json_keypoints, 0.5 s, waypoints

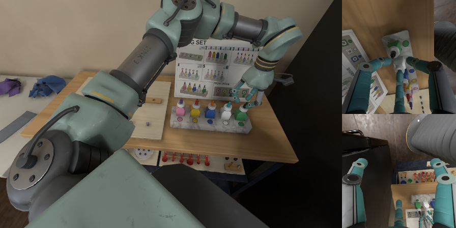R 335 -256 1121, 0 0 -100, 0 100 0, 142, tips 0 -82 147, 71 41 147, -71 41 147. L 586 92 1017, 1 0 -100, -65 -76 0, 37, tips 0 27 146, 22 -16 147, -23 -11 146. Base. Head 41 49. Camera 86 49 1402, 50 43 -75, 65 -76 0
{"right": {"points": [335.2, -255.5, 1241.5, 335.0, -336.7, 1121.6, 335.0, -174.6, 1121.4], "thumb": [0.0, -81.8, 146.7], "index": [70.7, 40.8, 146.7], "middle": [-70.7, 40.8, 146.7]}, "left": {"points": [585.0, 91.9, 1136.8, 567.1, 70.1, 1016.7, 604.3, 113.6, 1016.9], "thumb": [0.0, 27.0, 146.3], "index": [22.1, -15.9, 146.9], "middle": [-23.1, -11.0, 146.2]}, "base": [0.0, 0.0, 0.000], "head": [0.712, 0.849]}

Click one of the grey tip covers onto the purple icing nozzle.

{"right": {"points": [334.8, -254.3, 1241.9, 334.6, -335.6, 1122.0, 334.6, -173.5, 1121.7]}, "left": {"points": [414.9, 201.1, 1112.6, 412.1, 171.4, 992.6, 417.4, 230.7, 992.6], "thumb": [0.0, 28.0, 146.3], "index": [24.7, -14.0, 146.8], "middle": [-24.4, -12.7, 146.2]}, "base": [-0.1, -0.1, 0.000], "head": [0.710, 0.849]}
